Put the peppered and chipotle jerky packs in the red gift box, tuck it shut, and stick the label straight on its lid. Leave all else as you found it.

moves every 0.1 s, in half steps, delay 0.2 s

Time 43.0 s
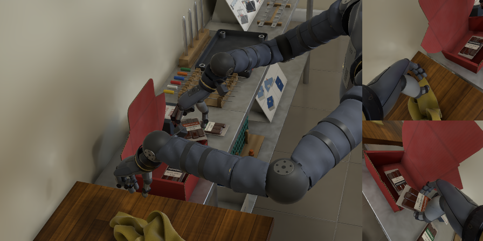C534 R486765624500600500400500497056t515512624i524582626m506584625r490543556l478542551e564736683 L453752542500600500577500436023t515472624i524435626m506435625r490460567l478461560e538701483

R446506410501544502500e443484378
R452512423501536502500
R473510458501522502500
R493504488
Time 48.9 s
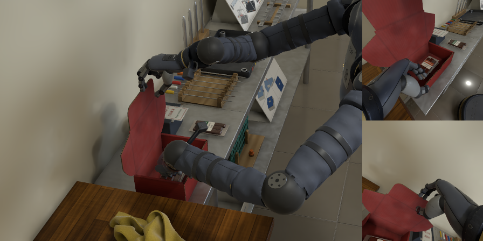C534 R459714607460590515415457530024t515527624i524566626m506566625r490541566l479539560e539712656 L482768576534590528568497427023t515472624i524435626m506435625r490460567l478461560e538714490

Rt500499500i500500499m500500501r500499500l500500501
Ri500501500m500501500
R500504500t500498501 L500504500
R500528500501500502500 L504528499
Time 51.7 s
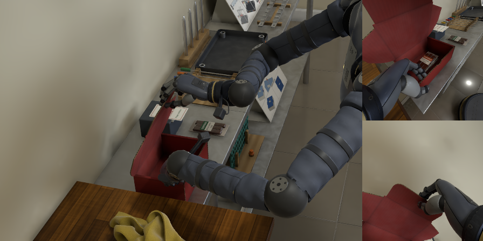C534 R474727602424559527444419520000t516542623i524554626m507555625r490541557l479540552e549730662 L484775576534590528568497427023t515472624i524434626m506435625r490460567l478461560e539718491

R501570502517502543500t501511496i498489496m499490495e517526483
R493566504516502538500r500501499l500501499e513522479
R488554507515500537500i498491496m499492496
R485548507513500538500t502515494m499493497r500501499
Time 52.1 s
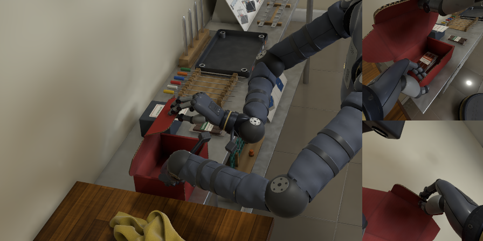C534 R478737600409526532475403509000t515542623i524555626m507555625r490542557l478541551e552735658 L484775576534590528568497427023t515472624i524434625m506435625r490460567l478461560e539718490

R481544508513500538500e517524452
R478542511514502535500e526530440
R478536511510502528500e524524438
R485526507
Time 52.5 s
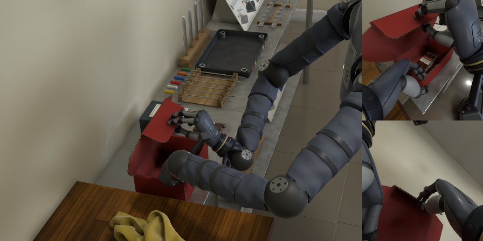C534 R475745601406494533506400498000t515540624i523555625m506556625r490543556l478542551e556740648 L484775576534590528568497427023t515472624i524434625m506435625r490460567l478461560e539718490

R492514506502500499500
R494510505
hold
R495506504498502491500t501509497i499494499m500494498
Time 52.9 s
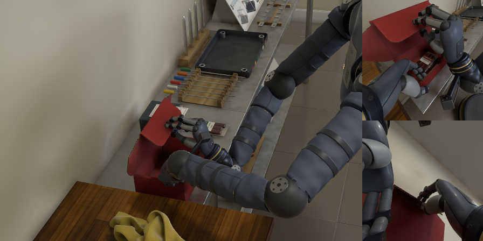C534 R474747602407482532517402494002t515540624i523556626m506557626r490543556l478542551e557741643 L484775576534590528568497427023t515472624i524434625m506435625r490460567l478461560e539718490

R503494500495502481500t500502500i500499500m500499500e508510535
R509482498493502472500t500499500i500501500m500501500
R510470500491500471500t500498500i500502499m500503500
R512464498490500472500t500496499i500503499m500504499
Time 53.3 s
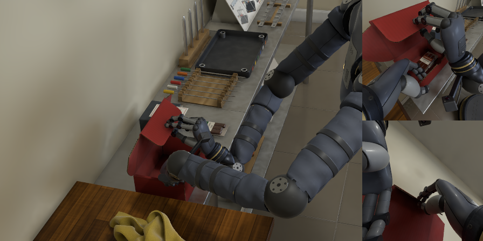C534 R474746602406491533509400497003t515539624i524557627m507558626r490543556l478542551e558743650 L484775576534590528568497427023t515472624i524434625m506435625r490460567l478461560e539718490

R519462495491500474500t500493500i500506499m500506499r500499501l500499501
R526458491492500475500t500491500i500508499m500508499r500499502 L500494500
R525450492492500478500t500492501i499507499m500505500r500498506l501498505 L496478501
R524458507488498479500i500503500m500501501r500499505l501499504 L489460496504494499500
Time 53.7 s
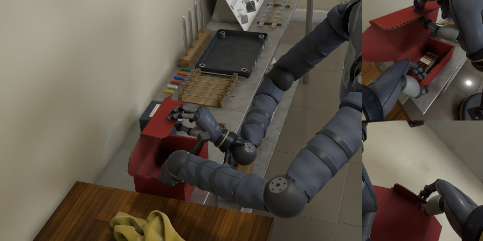C534 R478739601406513533488401504014t515535624i524563626m507563625r490542556l478541551e559743657 L483775576535590528568497427023t515472624i524434625m506435625r490460567l478461560e539718490

R527488540475496482500i500499500m500499500l501499506 L474446485510482497500e505478481
R530514568462494485500r500500502 L460442473519468495500e510480474
R525522583453492484500i500498500r500500502l500499504 L446448466525460492500e517488473
R514522587449490482500r500500502l500500502 L441458463528456493500
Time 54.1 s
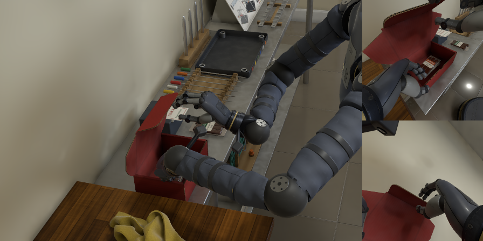C534 R484734605409532527472406518023t515528624i524567625m507566625r490541562l479540557e564745667 L479765574533587536575500433023t515472624i524434625m506435625r490460567l478461560e540714487

R503520586446490482500r500500502l500500501 L437464461528454493500
R498520585445490481500r500500502 L437470461528454493500
R493520583445490481500r500500502 L437476461528454493500
R489518581445492481500e545478574 L437478464528452493500
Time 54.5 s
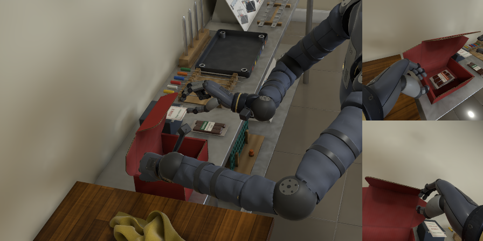C534 R487739623414550503458424550023t515528624i524566625m507566625r490541564l478539559e576746684 L465756567521575562593505463023t515472624i524434625m506435625r490460567l478461560e544714483

R484518581447490479500e543468574 L435478468528452493500
R477518582448490481500e541462572 L436480475526454494500
R472520580445490481500e538460565 L437484487525458495500
R466518575448490481500e527458555 L452488498520468496500
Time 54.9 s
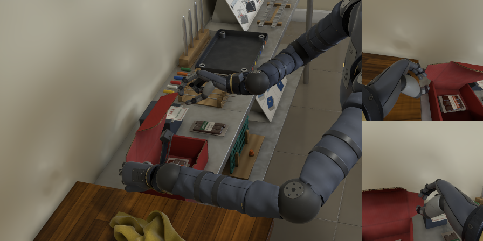C534 R484744640423558473444458571023t515528624i524566625m507566625r490541566l478539559e586739700 L450750560499559581600504499023t515472624i524434625m506435625r490460567l478461560e544713482

R457514564452492483500 L476494502509482498500
R459508544463494487500 L493498501502494499500
R478502521481496492500
hold
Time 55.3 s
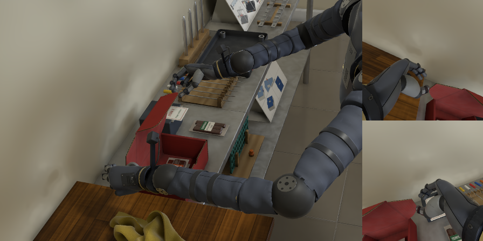C534 R476747655433552447436495577023t515528624i524566625m507566625r490541566l478539559e589732709 L441748559484550585598500519023t515472624i524434625m506435625r490460567l478461560e541711484

hold
hold
hold
R494502471 L511498530
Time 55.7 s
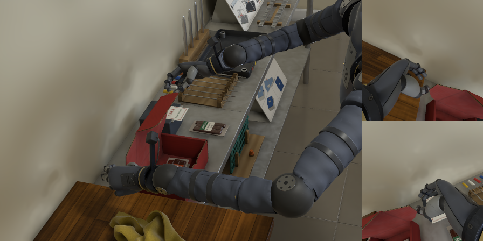C534 R475747656434550444435500576023t515528624i524566625m507566625r490541566l478539559e589731709 L441748559484550585598500519023t515472624i524434625m506435625r490460567l478461560e541711484

R488502442 L524500558500502500500
R487500443500502500500t500505500i500496500m500496500e468520464 L523502556t500495500i500504500m500505500
R489500465 L512500534
R496500483t500505500i500496500m500496500 L506498516t500495500i500504500m500505500
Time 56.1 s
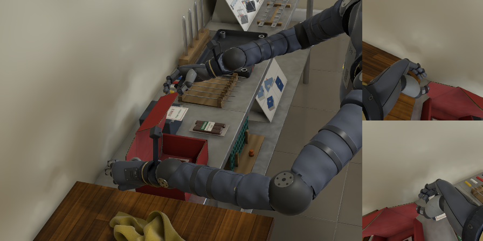C534 R473748648434550444435500576023t515528624i524565625m507566625r490541566l478539559e584735703 L444748567485550585598500518023t515472624i524434625m506435625r490460567l478461560e540711485

R499500493t500505500i500496500m500496500 L504500507t500495500i500504500m500505500
Rt500505500i500496500m500496500 L503500503t500496500i500504500m500505500
Rt500505500i500496500m500495500 Lt500495500i500504500m500505500
Rt500505500i500495500m500495500 Lt500495500i500504500m500501500
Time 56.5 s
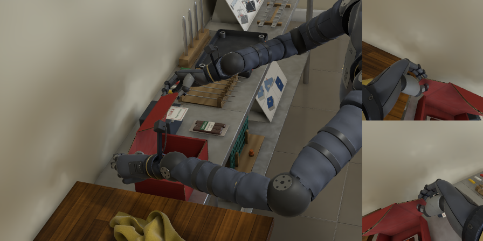C534 R472748644434550444435500576011t515535625i524560625m507561625r490541566l478539559e582735702 L445748570485550585598500518011t515466625i524440625m506441626r490460567l478461560e540713486

Rt500500499i500495500m499500500 Lt500500499i500504500
Rt500500499i500495500 Lt500501499i500504500
Rt500502499i500496500m500498499 Li500505500
Rt500508498i499499499m500495498 Lt500499500i500502500m500502499
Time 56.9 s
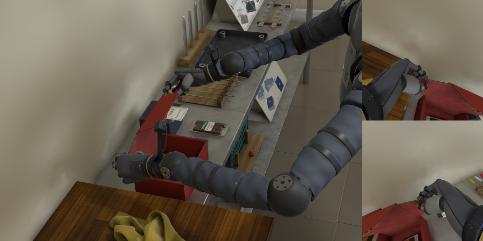C534 R472748645434550444435500576005t515537625i524554625m506559626r490541566l478539559e582735702 L445747570485550585598500518006t515464624i524445625m506442626r490460567l478461560e540713486

R506500498500502500500t501515496i499497498m500492497r500500497l501500497 L508502501500498500500t500493499i499501499m500504498r500500498l501500499
R520504489500510500500t502519494i498495497m499490496 L524504501500490500500t500492498i499501499m500505498r500500497l501500497
R532506482500520500500t502517494r500500497 L537506498500482500500m500505498e549572496
R534506472500524500500t502515494i498494497r500500497l501500498 L543506498500476500500t501493498i499503499m500507498r500500497l501500497
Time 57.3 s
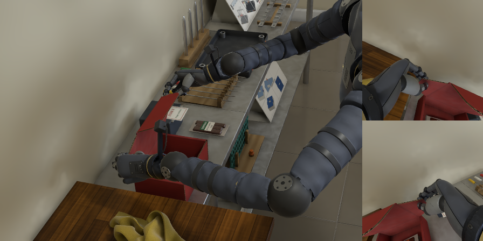C534 R473748644433550445437500577000t515540624i523552625m507558625r490541564l479539558e583737701 L447748571483550585598500519002t515462624i523448625m506442626r490460566l479461559e543717485

R530506465500524500500m499489495l500500498 L545506504500474500500t501492498i499504499m500508497r500500497l500500498
R525506458500524500500r500500497l500500498 L544506516501476502500t502491497i499505498m499509496l500500498
R519506453500524500500t503513495i499493497r500500497l500500498e480532438 L543506527501476502500t502491497i499506497m499510495r500500497l500500498
R515508449497526500500e475530429 L542508532502474499500t502490496i498508497l500499498
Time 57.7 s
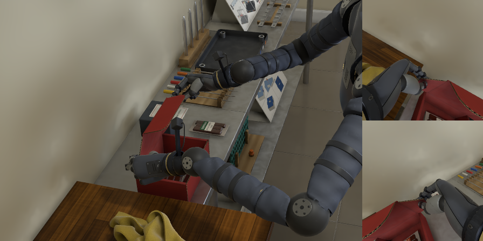C534 R480749639424551459452499587000t514542623i523553624m506558625r490540561l479539555e583745691 L455749570468551580593500537000t515459623i523447625m507443626r490460562l479460556e554732487

R511510447497528500500i499491497m500493497r500501497l500501498e474528418 L539508535502472499500t502488495i498509496r500499497l500499498
R502510446500528500500e470524410 L535510539500472500500m499505498r500499497l500499498
R498512447502526499500t500515494i499493497m500496498l500501498e470518413 L532512541500472500500t501487495l500499498
R507520458500518500500e486514439 L531518531500482500500i499508497m500503499r500499498l500499498
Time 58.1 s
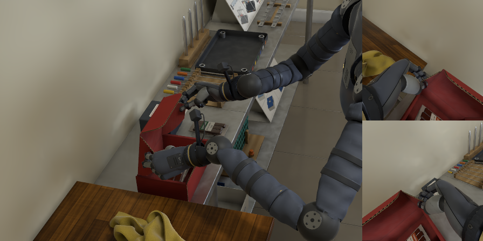C534 R483750630417550475471500596000t517541624i523554625m506554624r490541558l479540553e577751675 L463750575452550572583500555000t516461624i523446625m506447624r490460559l478459553e560745497

R517528470500508500500i498492497m500498499r499501499l500501499 L531528519500494500500
R521536478 L530536509
R522540482 L527542504500504497500t498486494r499498499e525506490
R518544488t498515494r500501499 L523544502e521504488
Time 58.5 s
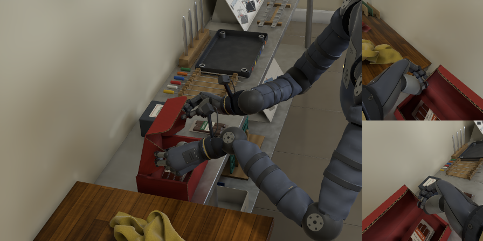C534 R485754624414549486484499599001t517540624i524558626m506555624r490542556l478541551e577754666 L469754577442549565575501566002t517461624i525443626m506446625r490459556l478458551e566751502

R516546492 L520546502e521504491
R514546499 L513546500e521504491
R510540502t499511496i499491498m500497499 L506544495e516500492
R504528502t500504499i500497500m500499500 L503530497e508500494
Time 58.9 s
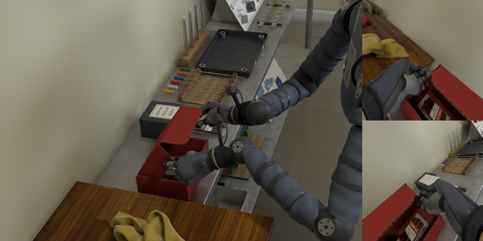C534 R490762622414549486483499599001t516540624i524558626m506555625r490543556l478541551e582756667 L474761575442549565575501566002t515462624i525443626m507446625r490457556l478458551e572753500

Rt501500500i500502500m500501500 Lt501484495i496513495m500502499
R498508501t501499500i500504500m500503501
Rt500498499i500504499m500505500
Rt500497500i500505500m500505500
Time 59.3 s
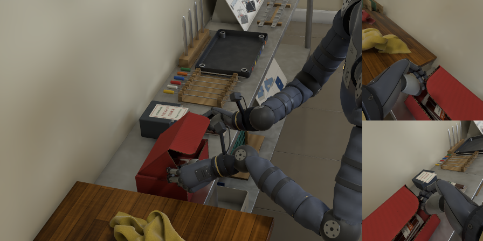C534 R492766623414549485482499598004t516538625i524559626m506555624r490543556l478541551e584757668 L475765575443549566576501565002t515463624i524445625m507447624r490457556l478458551e573753499

Rt499490500i499506500m500508500r500498504l500499504
Rt498489500r500499503l500499503
Rt499493500r500498507l501498506
Rt499498500l501500503
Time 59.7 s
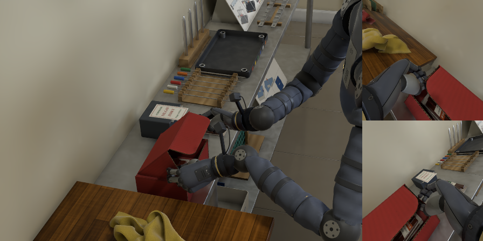C534 R492766623415550485482499598017t516532624i524565626m506563625r490541558l478541553e584757668 L475765575443549566576501565002t515463624i523445625m507447624r490457556l478458551e573753499

Rm500501500r500500503l500500503
Ri500499499r500500502l500500502
Rr500500502 Lt501484494m499501500
R498500501
